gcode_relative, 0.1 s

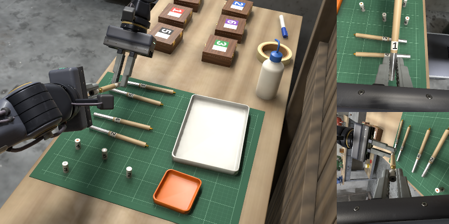R 490 161 162, 0 87 -50, 35 -46 -81, 11. L 489 300 91, -1 -67 -74, -100 0 1, 11. Camera 810 -440 717, -19 72 -66, 95 31 6

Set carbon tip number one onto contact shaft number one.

T1 G91 G1 X-0.2 Y3.3 Z-2.1 A0.0 B0.0 C0.0 S0.2
T2 G91 G1 X0.0 Y0.0 Z0.0 A0.0 B0.0 C0.0 S0.3
